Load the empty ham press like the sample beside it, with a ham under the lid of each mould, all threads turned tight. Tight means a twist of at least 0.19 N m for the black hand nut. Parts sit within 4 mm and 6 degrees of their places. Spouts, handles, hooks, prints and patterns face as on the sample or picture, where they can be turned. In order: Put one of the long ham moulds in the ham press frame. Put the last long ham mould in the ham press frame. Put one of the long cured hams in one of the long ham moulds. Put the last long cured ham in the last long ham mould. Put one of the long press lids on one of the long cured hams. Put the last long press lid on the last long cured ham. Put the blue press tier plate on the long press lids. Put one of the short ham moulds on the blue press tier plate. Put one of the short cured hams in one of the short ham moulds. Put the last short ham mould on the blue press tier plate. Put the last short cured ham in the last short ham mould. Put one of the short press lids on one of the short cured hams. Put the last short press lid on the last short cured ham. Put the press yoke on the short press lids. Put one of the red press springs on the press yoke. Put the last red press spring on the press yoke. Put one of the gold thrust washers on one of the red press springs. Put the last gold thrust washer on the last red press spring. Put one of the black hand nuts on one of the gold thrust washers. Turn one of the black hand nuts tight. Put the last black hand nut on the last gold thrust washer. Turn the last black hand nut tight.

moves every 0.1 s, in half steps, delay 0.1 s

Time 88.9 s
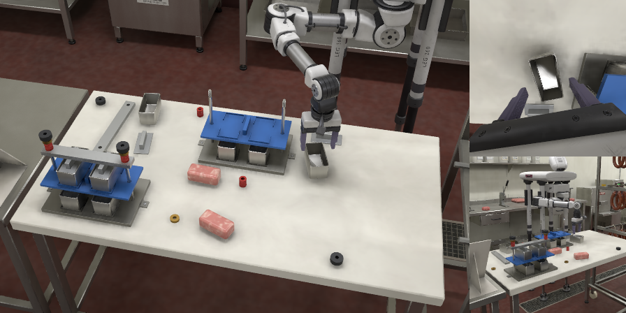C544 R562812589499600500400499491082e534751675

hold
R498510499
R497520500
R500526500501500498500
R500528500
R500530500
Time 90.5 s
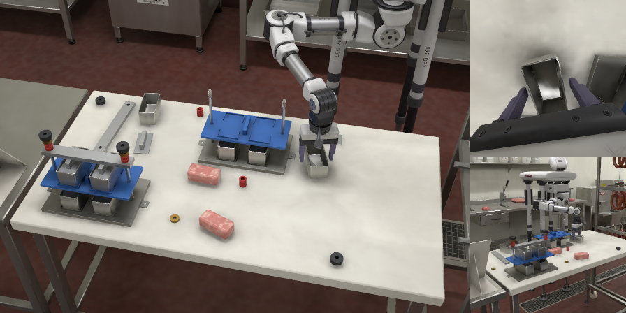C544 R562824589500600501400500492080e533757674

hold
hold
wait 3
R500482500
R502462497500502500500
R515434486498508499500
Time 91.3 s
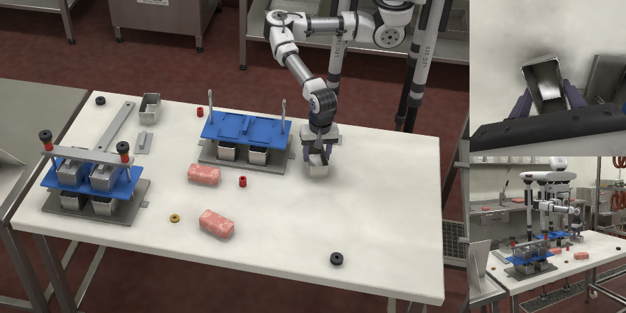C544 R562823589500600501400500492057e533757674

R529414474500512500500
R540404462500514500500
R550406455500516500500
R553410450500518500500
R556414449499516502500
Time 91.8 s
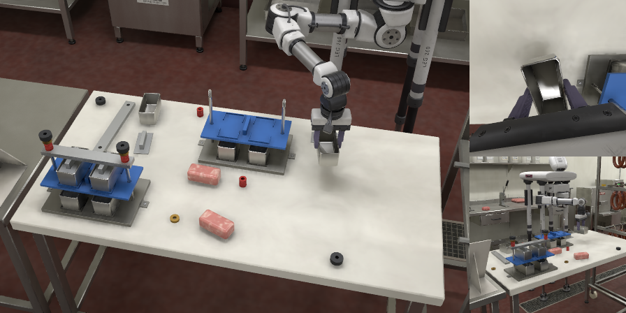C544 R570802582500600500400500503057e535746665

R552420451497514500500
R547430455498514499500
R534450466500510500500
R522470479500506500500
R511486491
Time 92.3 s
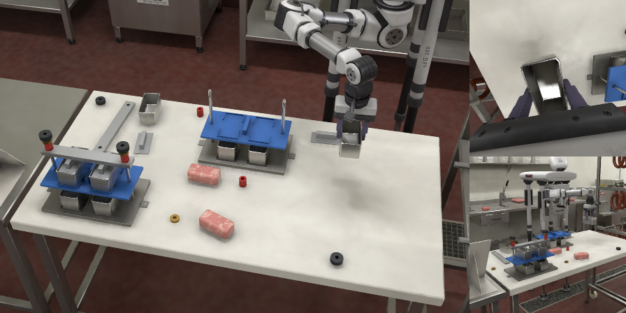C544 R583784571500600500401500515057e542734651

R502494497
hold
hold
hold
B500498500
B501493500
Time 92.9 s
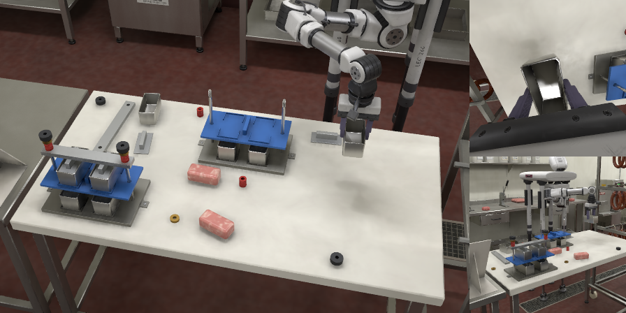C544 R584782569500600500401500516057e542733649

B502488500
B502482500
B503478500
B503473500
B504470500
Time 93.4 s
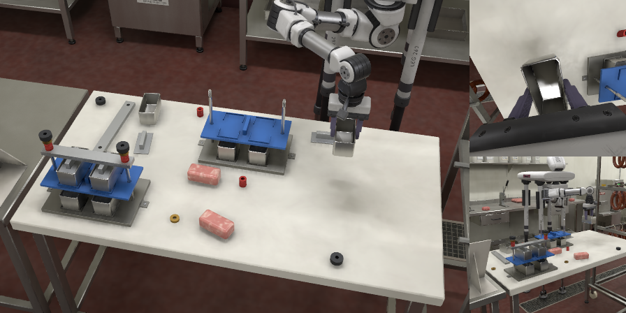C544 R576782570500600500401500516057e536734650

B504466500
B505463500
B505460500
B505458500
B506456500
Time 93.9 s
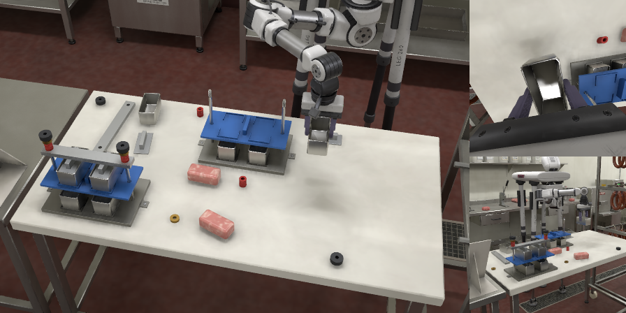C544 R557782572500600500401500516057e517734651

B506455500
R500498500 B506455500
B505455500
B505456500
B505457499
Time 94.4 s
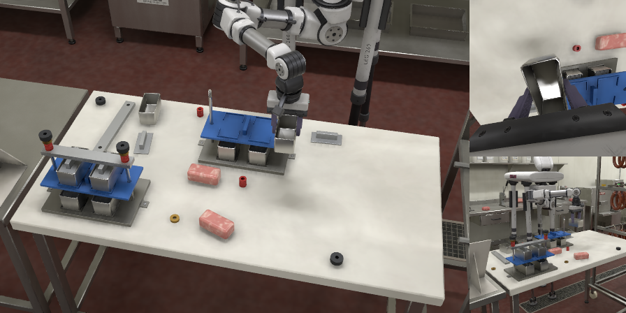C544 R534782574500600500401500516057e494733653

B506459499
B505461500
B505464500
B504468500
B504472500
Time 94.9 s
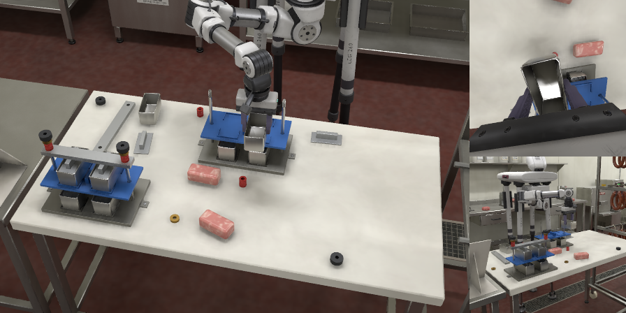C544 R513782576500600500401500517057e473733655

B503476500
B502481500
B502486500
B501491500
B501495500
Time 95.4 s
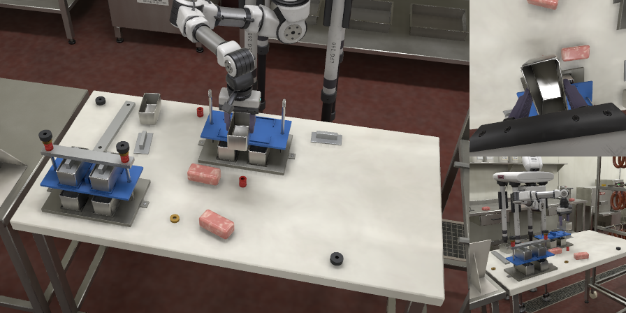C544 R502782577500600500401500516057e461733657

hold
hold
hold
hold
hold
R508498513
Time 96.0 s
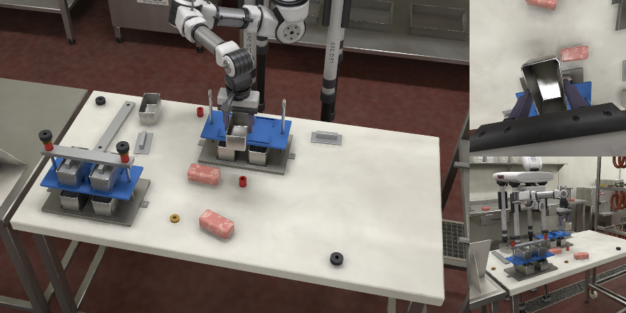C544 R502782577500600500401500516057e460733656

R518498530500502500500
R534498556
R546500577500504500500
R552504592
R554510596503504500500
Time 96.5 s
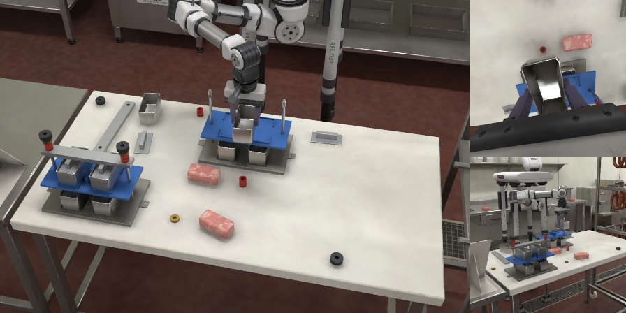C544 R508782587500600499402500518057e458732663

R550524585503504500500
R540536568
R524538539501502498500
R508532516
R502520501
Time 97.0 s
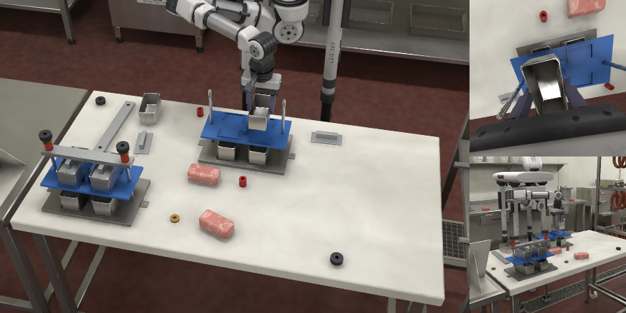C544 R518789606499600500402499521057e457732672

R500512500
R500506500
R500504500
R500502500
hold
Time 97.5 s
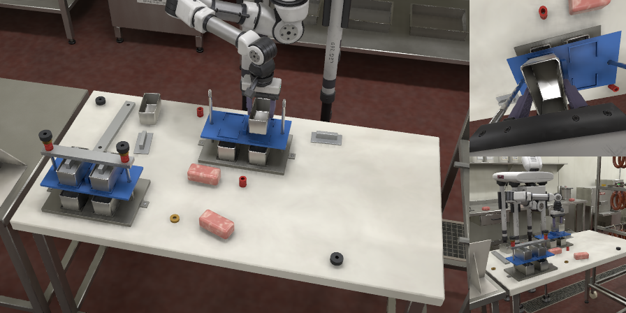C544 R518793606500600500402500521057e456733672

hold
hold
R503508500
R504518501
R507524500
R506524499
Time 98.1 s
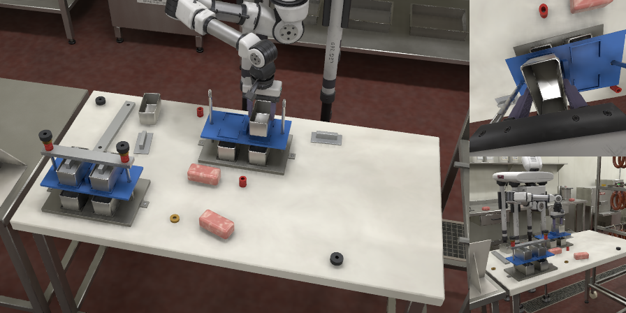C544 R519796606500600500402500521057e456734671

R503518500499500502500
R502510501
R500510500
R500512500
R500510500
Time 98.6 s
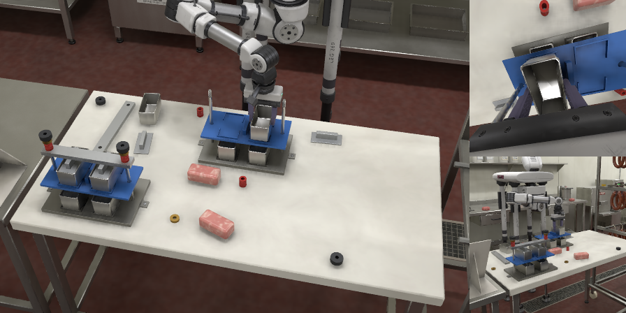C544 R520800606499600500402499521058e456735670

R500506500
hold
hold
R500498500500500500500
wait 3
R500500500500500500511
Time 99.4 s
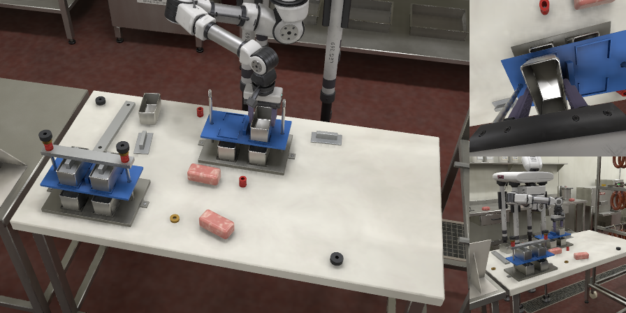C544 R520801606500600500402500521057e456736669

hold
hold
hold
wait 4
R500486500
R497468500
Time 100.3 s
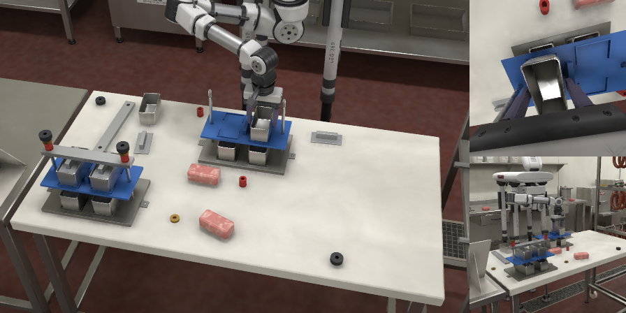C544 R520801606500600500402500521068e456736669

R485444497499492502500
R471430489500482500500
R454432462500470500500
R442446434500464500500
R442472409500460500500
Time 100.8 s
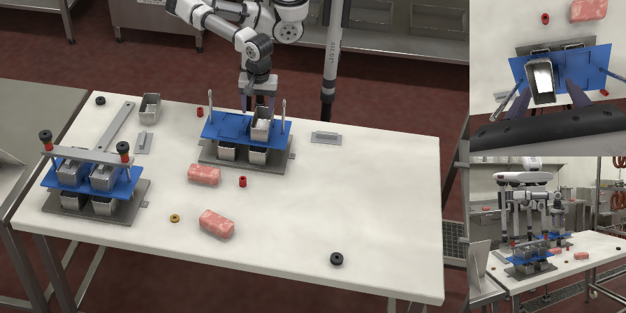C544 R514787603500600500400500509068e456733672

R450492398500460500500
R457508392499460502500
R458518391499460502500
R460526390499460502500
R463532390499460502500
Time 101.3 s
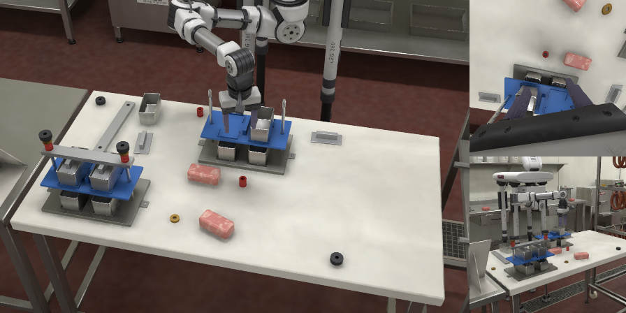C544 R501784577500600500404500474068e459737656

R465536391499460502500
R467540392499460502500
R467544392499460502500
R468546393498460503500
R469552396496460502500
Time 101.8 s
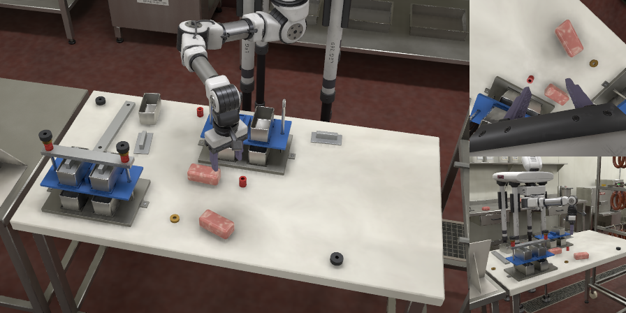C544 R493792552500600501417501444068e468745635

R472558401497460500500
R477566419499462502500
R483572441498468503500
R489560467498480503500
R495544487
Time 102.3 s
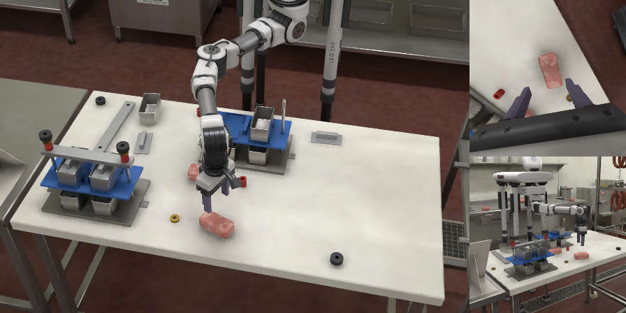C544 R486808527500600500443500418068e482754617

R500524497
R500514500
hold
hold
hold
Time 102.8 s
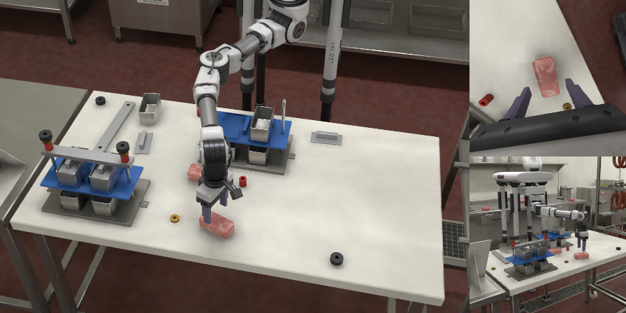C544 R485815526499600499446499416068e483757616

R500510500
R502522501501502498500
R502532501
R501532498
R501532498
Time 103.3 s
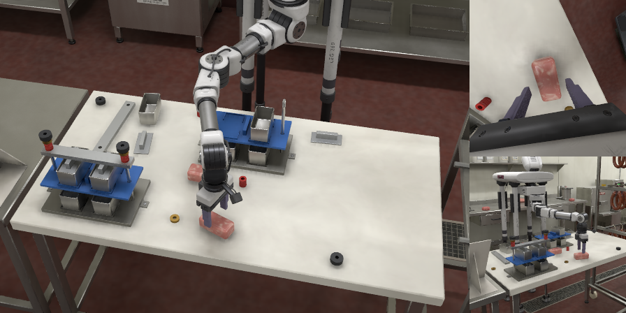C544 R486819526500600500445500417068e483759616

R502526501
R502518501
R500510500
hold
R500502500
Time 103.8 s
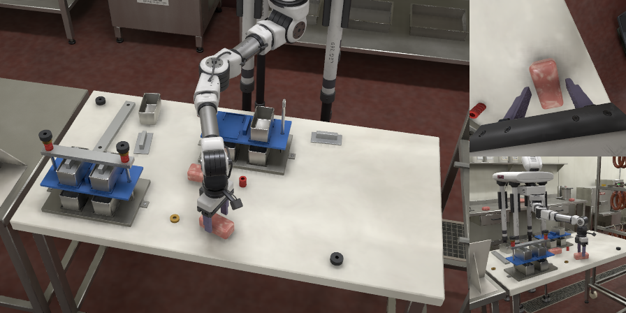C544 R486825526500600500445500417068e483762616

R500500500500500500475
hold
hold
hold
hold
hold
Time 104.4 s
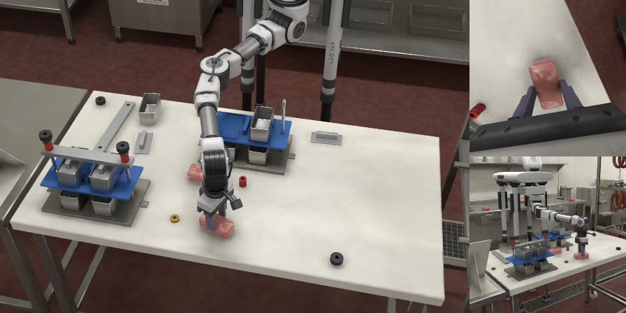C544 R486825526500600500445500417048e483762616

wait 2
R500484500500502500500
R500466503500506500500
R506436516498518499500
R514416535500528500500
R522410555500536500500
R530418571501538498500
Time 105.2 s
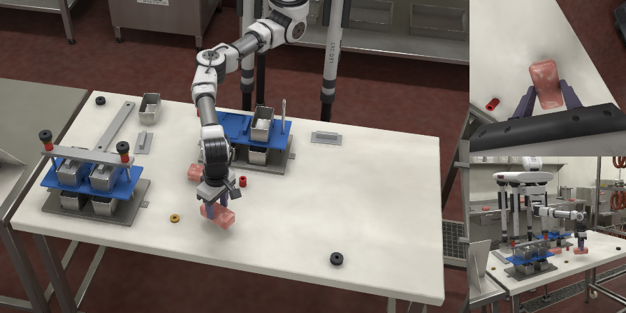C544 R487813529500600499435499424048e479756619

R535428584501538498500e449466564
R538436591501538498500
R538442594501538498500
R540448595501538498500
R543452598501538498500
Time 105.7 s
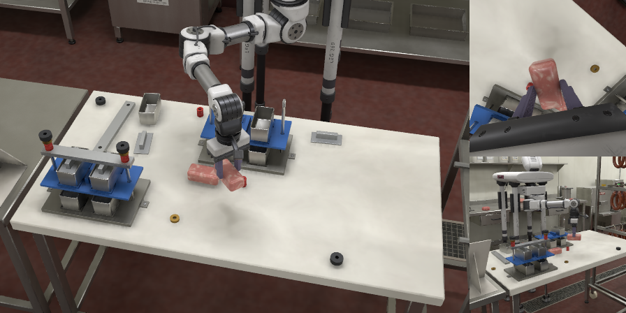C544 R495795550500600499414500450048e467746636

R542454599501538498500
R541456601501538498500
R543458602503538500500
R544460603503538500500
R543462602501538498500
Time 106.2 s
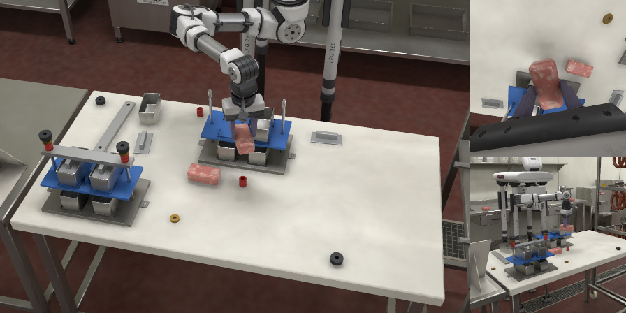C544 R506784576500600499402500481048e460738653

R543466602501538498500
R544474600501538498500
R539490587501532498500
R528508567501526498500
R515520538501516498500
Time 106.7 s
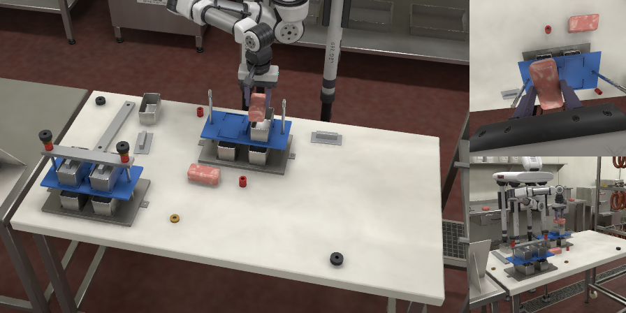C544 R516777600500600499401500512048e458729670

R507526515
R502522501
R500512500
R500504500
R500502500
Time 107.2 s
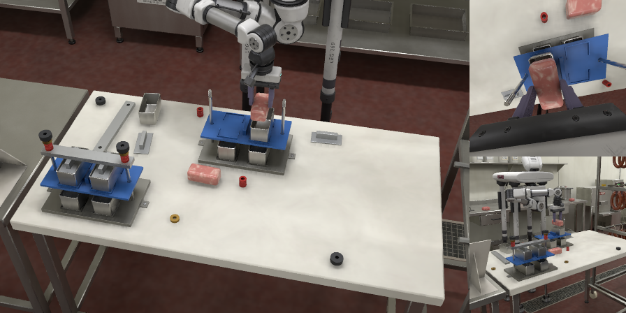C544 R518783606500600500402500521048e457730673

hold
hold
hold
R503504500
R506512499500502503500
R507516500
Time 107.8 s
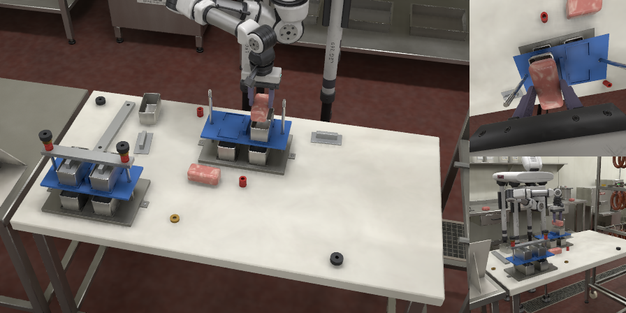C544 R518783606500600500402500521048e457730673

R507518500
R503514500
R501514498
R500520500e496516495
R502528501
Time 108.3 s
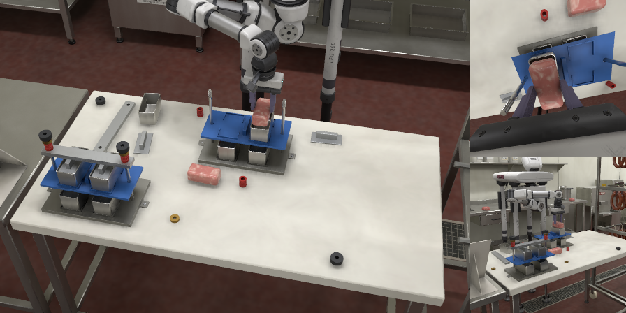C544 R519788606499600500402499522048e457731671

R500530500
R500526500
R500518500
R500510500
hold
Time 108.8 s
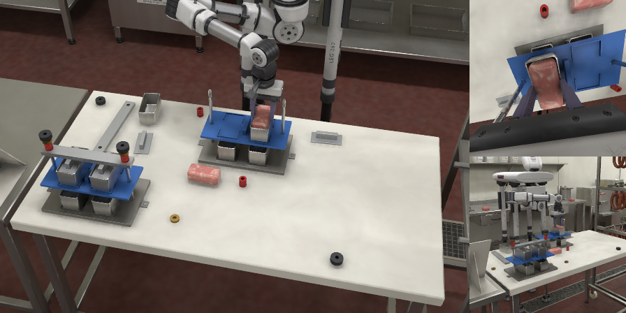C544 R520795606499600500402499522048e456734670

hold
R500500500500500500511
hold
hold
hold
hold
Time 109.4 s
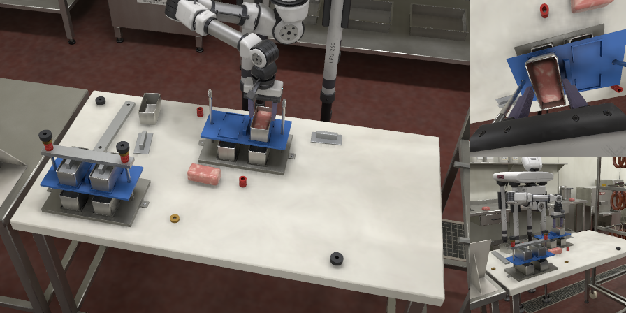C544 R520795606500600500402500522059e456735670

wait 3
R497488500
R490474500
R465456497500498500500
R441448492
R418452483500498500500
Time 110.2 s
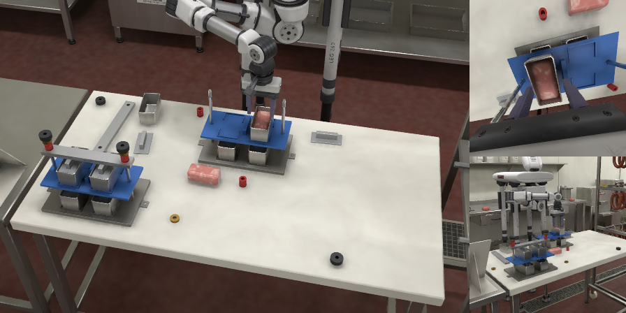C544 R517790606499600500402499521059e456733673

R407466475500498500523
R401480466502496501500
R400492465
R399500472
R397506485500498500500
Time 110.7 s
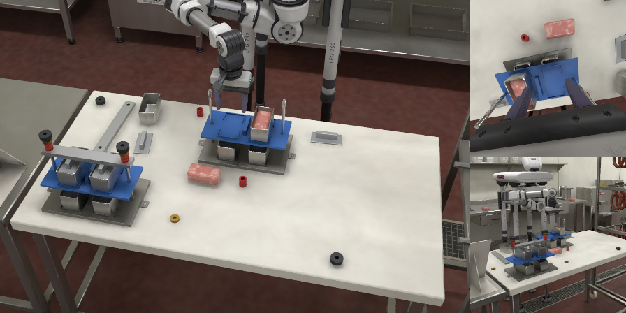C544 R493782599500600500402500519074e455735679

R398512505499496502500
R401518528499496502500
R411520549
R421522562500498500500
R436522565500498500500e501530570
